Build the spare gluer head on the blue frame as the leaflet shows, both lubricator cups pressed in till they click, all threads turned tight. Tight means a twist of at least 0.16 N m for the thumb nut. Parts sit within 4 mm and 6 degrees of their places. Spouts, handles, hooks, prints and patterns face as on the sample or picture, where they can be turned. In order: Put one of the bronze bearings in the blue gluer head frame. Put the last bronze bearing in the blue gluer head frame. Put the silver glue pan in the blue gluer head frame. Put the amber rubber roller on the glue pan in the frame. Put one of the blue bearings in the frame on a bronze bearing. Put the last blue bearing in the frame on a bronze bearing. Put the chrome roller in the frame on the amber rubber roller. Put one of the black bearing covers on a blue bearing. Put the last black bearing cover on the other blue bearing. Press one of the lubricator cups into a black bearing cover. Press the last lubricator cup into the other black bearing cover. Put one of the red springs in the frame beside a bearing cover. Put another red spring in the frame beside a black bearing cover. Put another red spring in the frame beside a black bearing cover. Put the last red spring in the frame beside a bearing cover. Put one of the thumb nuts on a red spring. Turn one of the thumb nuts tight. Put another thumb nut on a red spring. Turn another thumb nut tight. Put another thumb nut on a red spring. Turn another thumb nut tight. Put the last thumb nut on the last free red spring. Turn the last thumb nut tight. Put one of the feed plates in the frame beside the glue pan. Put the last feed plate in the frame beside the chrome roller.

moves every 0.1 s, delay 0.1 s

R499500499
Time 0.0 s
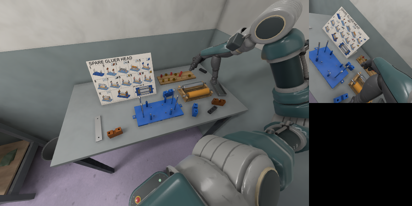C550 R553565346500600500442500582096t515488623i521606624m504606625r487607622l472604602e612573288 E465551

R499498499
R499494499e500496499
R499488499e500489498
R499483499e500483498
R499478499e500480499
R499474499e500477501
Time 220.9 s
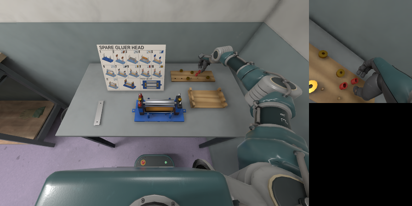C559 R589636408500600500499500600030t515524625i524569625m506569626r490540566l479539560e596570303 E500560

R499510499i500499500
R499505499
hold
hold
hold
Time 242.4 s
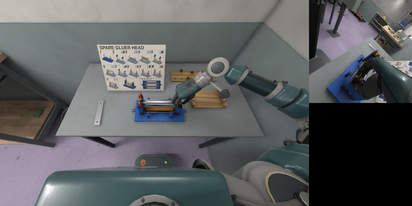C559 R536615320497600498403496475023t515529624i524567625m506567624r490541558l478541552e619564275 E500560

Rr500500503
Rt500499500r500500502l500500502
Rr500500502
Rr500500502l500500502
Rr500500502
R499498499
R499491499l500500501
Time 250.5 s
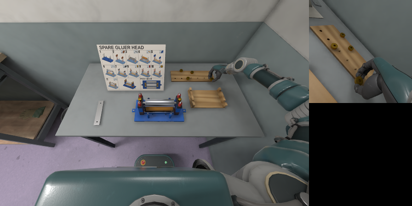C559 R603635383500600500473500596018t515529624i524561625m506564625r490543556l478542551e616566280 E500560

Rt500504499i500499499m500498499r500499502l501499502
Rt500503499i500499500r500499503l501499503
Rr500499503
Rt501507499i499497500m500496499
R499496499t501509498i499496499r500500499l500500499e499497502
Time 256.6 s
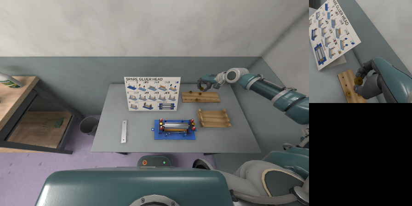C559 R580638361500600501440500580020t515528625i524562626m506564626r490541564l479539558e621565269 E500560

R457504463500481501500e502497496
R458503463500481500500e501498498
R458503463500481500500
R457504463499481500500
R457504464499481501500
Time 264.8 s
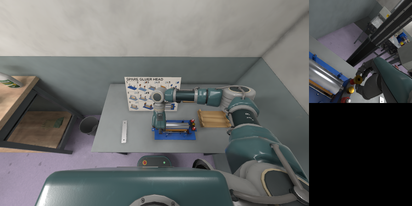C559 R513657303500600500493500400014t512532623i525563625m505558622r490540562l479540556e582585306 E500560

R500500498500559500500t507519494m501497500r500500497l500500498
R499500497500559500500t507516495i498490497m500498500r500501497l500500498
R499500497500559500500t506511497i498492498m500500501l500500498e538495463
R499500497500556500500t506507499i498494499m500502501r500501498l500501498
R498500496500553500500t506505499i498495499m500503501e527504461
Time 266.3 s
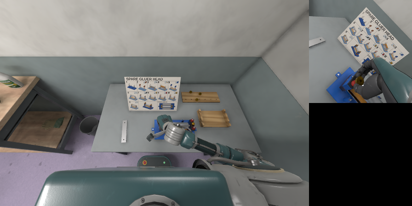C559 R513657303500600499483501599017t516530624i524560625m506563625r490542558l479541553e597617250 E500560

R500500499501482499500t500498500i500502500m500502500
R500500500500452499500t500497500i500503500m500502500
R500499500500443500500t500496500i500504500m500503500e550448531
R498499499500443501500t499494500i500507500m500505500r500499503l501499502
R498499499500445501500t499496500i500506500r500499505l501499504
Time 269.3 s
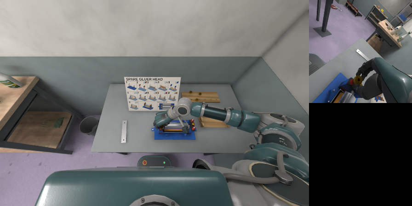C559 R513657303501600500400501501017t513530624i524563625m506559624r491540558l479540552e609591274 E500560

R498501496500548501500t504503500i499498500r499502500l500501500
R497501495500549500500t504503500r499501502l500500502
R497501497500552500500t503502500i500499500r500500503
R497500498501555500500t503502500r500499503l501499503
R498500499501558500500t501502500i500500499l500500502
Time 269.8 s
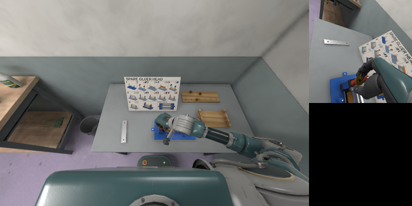C559 R513657303500600499431501572020t515528625i523563625m506563626r490541560l478541554e608603259 E500560

R499500499501559499500t499501500i500501500m500499500r500500499l500501500
R500500499501558499500t499500500m500499500l500500498
R499499499501541499500t499499500i500501501m500500499l500500499e455531481
R499499499501519499500t500498499i500502500m500501499l500500499
Rt500497500i500503500m500502500
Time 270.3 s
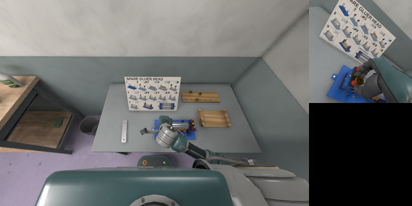C559 R513657304500600500510500600023t514527625i524565626m507565626r490541559l478541554e586625243 E500560

R500500499500501500500t500495500i500505500m500505500
Rt501495500i500506500m500507500r500500502l501499502
Rt501497500r500498503l501498503
Rm500502500r500498503l501499503
R499500500500499500500r500499503l500499503
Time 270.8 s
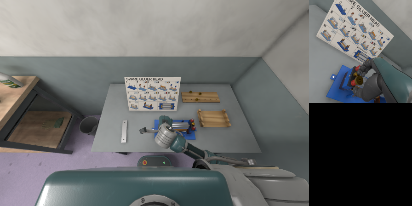C559 R513657303500600500511500599036t515521625i524572626m507572626r490539562l479539556e584626243 E500560

R499500500500481500500
R498500500500459500500t500501500r500500502l500500502
R499499500500446500500e558453529
R499499499500442501500r500501501
R499499499500443501500r500501501
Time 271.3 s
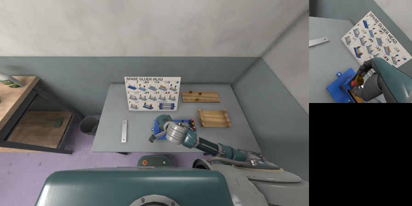C559 R513658304501600500455501589035t515522625i524572626m507572626r490539565l478539559e598616249 E500560

R498499499500445501500
R498499499500448501500l500500501
R499499500500450501500
R499499500499451501500
R499498499499451500500
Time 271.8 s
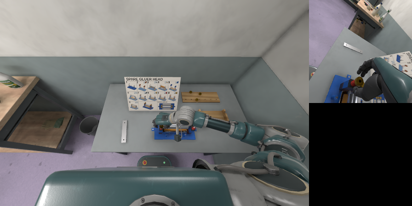C559 R513658303501600500401501516035t515522625i524572626m507572626r490540566l478539560e610595269 E500560

R498498498499450500500
R498499498499446501500
R498499498499443501500t500503500i500497500m500497500
R499499498500442500500t500506500i500494500m500494500
R499499499500442500500t500506500
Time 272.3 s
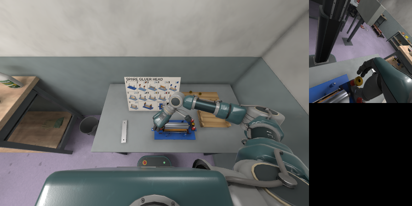C559 R513657303500600501437500423029t515525625i524569626m507569626r490540566l478539560e597592291 E500560

R499500499499441499500t500505500i500495500m500495500
R499499498499441499500t501507498i500496499m499497499l501500499
R499499498500441499500t502519494i499492497m499492496r500500497l501500497
R499499498500447499500t502524491i499490496m499491495
R499499498500483499500t502526490i498488496m500491496r500500497l501500497e488496509
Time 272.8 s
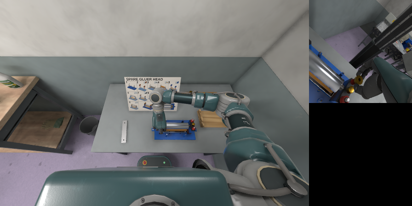C559 R514658303500600500532500405017t517531624i524564625m506562623r490540563l479539557e577592305 E500560

R499499498500526500500t502529488i498485495m500490496r500500497l501500497
R500499498500551500500t502529488m500490496r500500497
R500499497500557500500t501526489r500500497l500500498
R499499497500558500500t503527490i498486496r500500497l500500498e541501468
R498499497500559500500t503522492i498490497m500492497l500501498
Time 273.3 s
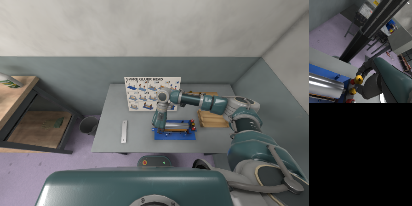C559 R513657303500600500468501405016t514531624i524563624m506561623r491540560l479539554e587593298 E500560

R498499498500559500500t504517495i498493498m500495499r499501498l500501498
R498499498500558500500t504512497i499495499m500497500
R498500498500557501500t503509498i499497499m500499500l500501499
R497500497500556501500t503506499i500498500m499500500r500501499e525503458
R497500497501553501500t502505499i500499500m500501500r500502500l500501500e515516452
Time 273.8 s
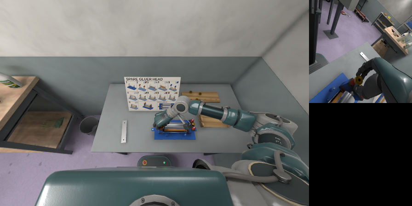C559 R513657303501600499402501479018t515529624i524563625m506562624r490541557l479541552e606592280 E500560

R497500498501550500500t503505499r500501501l500500501
R498500498500550500500t503504499i500500499m500501500r500500502l500499502e499525456
R497500498500553500500t503505499r500500503l501499503
R497500498501556500500t504508498i499498499m500498499r500500502l501500502
R497499499502557500500t504513497i499495499m500495499
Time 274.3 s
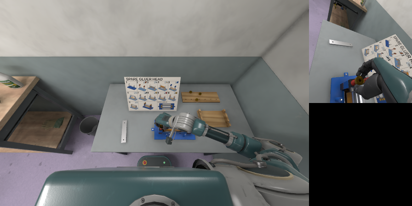C559 R513658303500600498424501565020t514528624i524564625m506563625r490542560l479540554e608603258 E500560

R498499500502558500500t503509498i499497499m500497499r500500499l500500499
R498499500501559499500t500501500i501500500m500501500
R498499499501542499500t500498500i501501500m500502500e453532477
R498500500501500499500t500498500i500502500m500502500
R499500501500462499500t500497500i500503500m500502500
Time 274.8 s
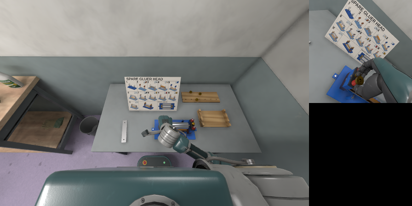C559 R513657304499600500498500600022t514528624i524564625m506565625r490542559l478540553e586625240 E500560

R501500500500445500500t500497500i500504500m500502500
R500499499500442501500t500494500i500505500m500505500r500500502l500500502
R498499499500443501500t500496500l500499504
R497498500500445500500t501498500i500503501m500503500
R498499500500447500500r500500502l501499503
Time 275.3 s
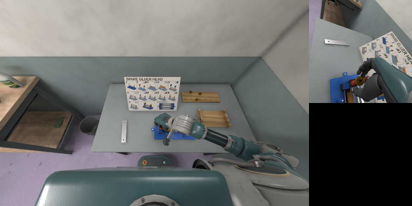C559 R512658303501600500417501556033t514522624i524570625m506570625r490541561l478540556e606606255 E500560

R499499500499448501500m500501500
R500499499499448501500r500500502l500500502
R499499499500448501500r500500502
R498499498500445501500r500500502l500500501
R497499498499443500500t500501500i500498500r500499502
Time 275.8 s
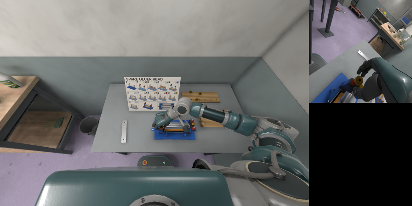C559 R513658303500600501409501458035t515522624i524571626m506571625r490541564l478539559e604594280 E500560

R498499498499441500500t500505500i500494500m500496500r500499502
R498499498499441500500t500505500i500494500
R499499498500441500500t500505500i500495500m500496500
R499499499500441499500t500504500m500496500
R499500499500441499500t500501499i499498499m501500500
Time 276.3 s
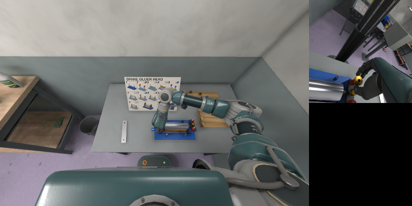C559 R513657303499600500479500402024t515527625i524565626m506567625r490540566l478539560e589596295 E500560

R498500498500443499500t500510497i499494498m500497499r500500498l500500499e461486532
R499500499500474499500t502522492i498489496m500491496r500500497l501500497e483483520
R500499500500519499500t503533487i498483494m499486494
R500499499500549500500t503529488r500500497l501501497
R500499498500557500500t505529488i497480493m499490496r500500497
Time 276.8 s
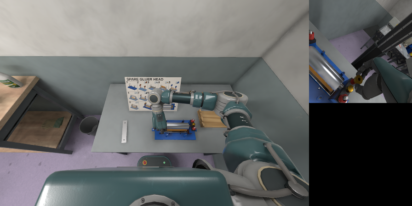C559 R514658303500600500513500401015t513532623i525563625m506561623r490540563l479539557e579591304 E500560

R499499498500558500500t507528489i496482494r500500497l500500498
R499499498500558500500t508524491i496486495m500492497r500500497l500500498
R499500498500559500500t508519494i497490497m500496499l500500498
R498500498500559500500t507513497i499492498m500499500r500501497l500501498
R498500498500558500500t507509498i499494498m500501500l500501498
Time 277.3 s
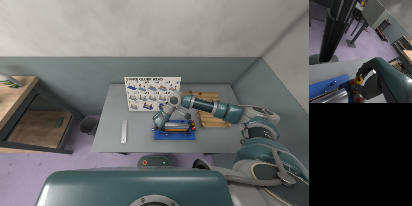C559 R513658303501600500421500439016t513531624i524562625m506561623r491540559l479540553e598593287 E500560

R498500497500556500500t506506499i499495499m500502501e526502458
R498500497500554500500t505505499i499496499m501502501r499501499l500501499e518512454
R498500497501551501500t504503499i499497499m501502501r499501500l500500501
R498500497501550500500t503503499m500502500r500501502e502522457
R498500498501552500500t504504499r500500503l501499502
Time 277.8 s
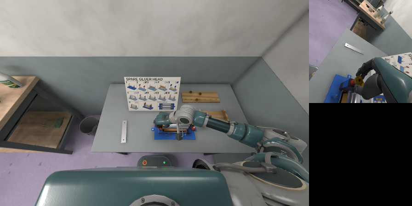C559 R513658303500600499407501537020t514528624i523563625m506564624r490542558l478541552e609599263 E500560

R498500499501555500500t504509498i499495498m500498499
R498500499501557500500t504518495i499491497m500494498
R499500501501558499500t502514496i499493498m500495498r500500499
R500499501501559499500t500502500i500499500m500499500r500500499
R500499500501555499500t499497500i500502500m500501500
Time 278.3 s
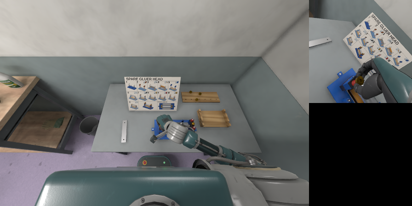C559 R513658304499600499481501598018t516530624i523561625m506564624r490542559l479540554e591622242 E500560

R500499499501535499500t499497500i500503500m500502500
Rt500497500i500503500m500502500
Rt500496500i500503500m500502499
Rt500495500i500507500m500505500r500500502l500500501
Rm500504500l500499503
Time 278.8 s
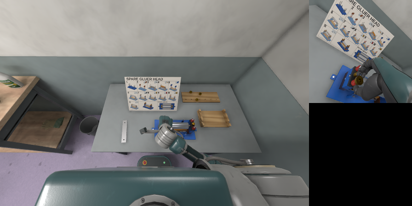C559 R513657303500600500511500599027t516525624i524566625m506568624r490542559l479540554e581628237 E500560

Rm500503501l500499504
R498500500500486500500r500500502l500499504e521489509
R498500500500463500500l500500502
R500500500500448500500r500500502l501500502
R500499500500443501500r500500502
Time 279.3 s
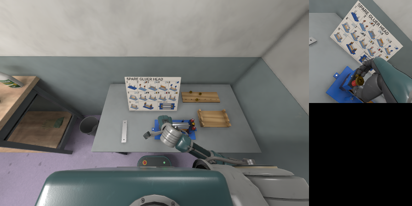C559 R513658304501600500478500598034t516522624i523571625m506572625r490541563l478539558e589623241 E500560

R498499499500442501500r500500502
R497499499500443501500
R498499500499446501500t499500500r500499501
R499498500499448501500
R500498500500449501500r500499501
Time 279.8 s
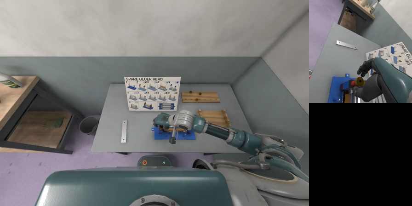C559 R512658303501600500406501535034t515522624i523571625m506572625r490541565l479539560e609601261 E500560

R499499499500448501500
R498499498499447501500
R498499498499445500500
R498498499499443500500t500502500i500498500m500498500
R498499498499441500500t500504500i500496500m500495500
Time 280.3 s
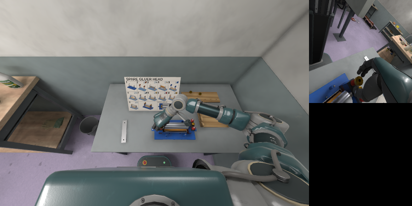C559 R513658303501600500417501444034t515522624i523571625m506572625r490540566l479539560e603595281 E500560

R499499498499441500500
R499499498500441500500t500503500i500496500m500495500
R499499499500442500500t500503500i500496500m500496500
R499499499500442499500t500503500
R499499499500449499500t500503500e466484530
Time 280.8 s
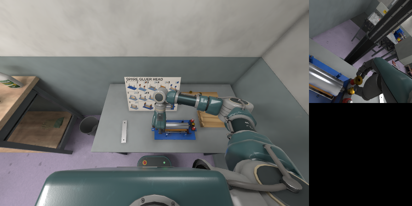C559 R513658303499600500506500400023t515527624i524565625m506564625r490540566l479539560e584595299 E500560

R499499499500487499500t501505499i500498499m500498499
R500499499500530499500t502518495i499492498m499492497r500500498l500500498e519495493
R501500498499553500500t503528489i498485495m499486494r500500497l500500497
R500500498500558500500m499489495l501500497e539508468
R499500498500558500500t506528488i498486495m500489495r500500497l501501497
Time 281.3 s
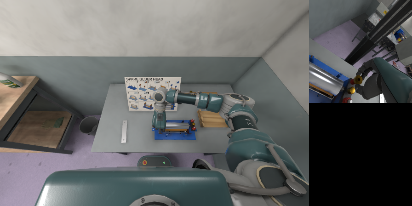C559 R513658303500600500487500401015t513531623i524563625m505560624r490540563l479539557e584592301 E500560

R499499497500558500500t507524491i498488496m500493497r500500497
R499499497500558500500t507519493i498491497m501495498r500500497l500500498
R499500497500558500500t506514495i498493498m500498499r500500497l500500498
R499500496500558501500t506509497i498496499m501500500l500500498
R498500496500556501500t505504499i499498499m500502501r500501497l500501498e524504456
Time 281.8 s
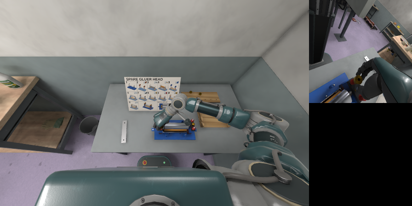C559 R513658303501600500404501471016t513531623i524563625m506560624r491540559l479540553e606593278 E500560

R498500496500553501500t505505499e515513454
R497500496500550501500t506510498i499496499m500499500r499501499l500501499e507519456
R497500497500550500500t506517495i499493498m500495497r499502499l500501499
R497500497500553500500t507525491i498489497m500490496
R496500497501556500500m500491496
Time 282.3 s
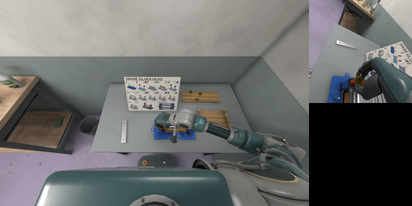C559 R513658303500600499419501559017t514530623i523563624m506561624r490542556l478541551e607603257 E500560

R496499498501558500500t507526490i498487496m500490496
R496499498501559500500t504515496i499493498m500494498
R496499499501559500500t500501500i500499500m500499500
R496499498501538500500t500499500i500501500m500501500
R496500499501495500500t501499500i500502500m500502500
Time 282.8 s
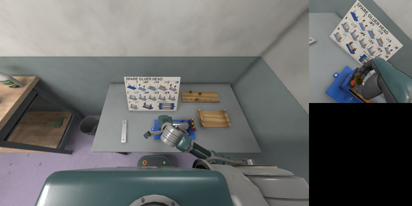C559 R513658304499600500496500600019t512529624i523563625m506562625r490542556l478541551e588623241 E500560

R498500500500459499500t502499500i500503500m500501499
R501500500500444499500t501499500i500504500m500501499e559451537
R500500499500442500500t501496499i500505500m500506499r500498502l500499502
R499499499499443501500t501494500i501504500m500507500r500499504l500498505
R497499499499445501500t501496501i501503501m500505501l500499504
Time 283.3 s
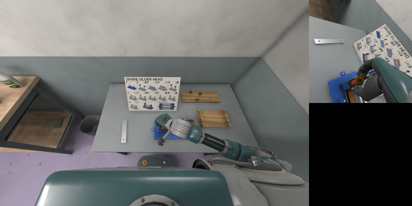C559 R513658303501600500428501570029t514525623i523569625m506568624r490541557l478541552e603610251 E500560

R498498500500448501500r500499506
R499499500500449501500i500501500l501500502
R499499499499449501500r500499505e492487537
R498499499499447500500i500501500r500500502l500500502
R497499498499445500500r500500501l500500502
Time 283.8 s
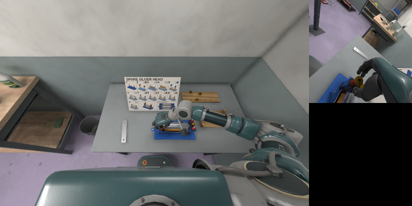C559 R513658303501600500401501484035t515522625i524571625m506571625r490540565l479540557e608595273 E500560

R498499498499443500500t500503500i500499500m500499500l501499502
R498499498499441500500t500506500i500495500m500495500
R498499498499441500500t500506500i500495500
R498499498499441500500t500506500i500495500m500495500
R499500498500441500500t501503499i500498500m500499500
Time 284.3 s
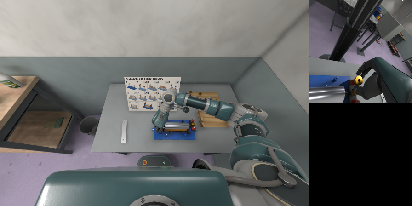C559 R513658303500600500471500404024t515527625i524566625m506566625r490540566l479539559e588596295 E500560

R499500498500441499500t501513496i499495498m500495498r500501499l500501499
R499499498500444499500t502524492i498490497m500490496r500500497l500500498e462485532
R498499498500478499500t503534486i498485495m499486494l501500497e484483520
R498499497500522499500t502532486m499489495r500500497l501500497
R499499497500550500500i498483494m499487494r500500497
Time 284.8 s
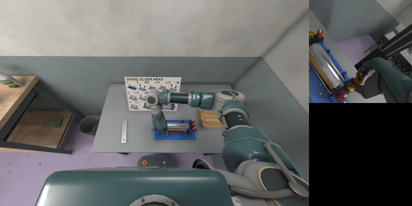C559 R514658303500600500529500404017t517532624i524564625m506562624r490540563l479539557e577591305 E500560

R499499497500557500500t501528488i497484495m500489496r500500497l500500498
R498499497500558500500t501525490i498487496m500491497r500500497l500500498
R497499497500559500500t502521493i498491497m500494498l500501498
R497499497500559500500t502515495i499494498m500496498r500501497l500501498
R497499498500558500500t501511497i499496499m500499499l500501498
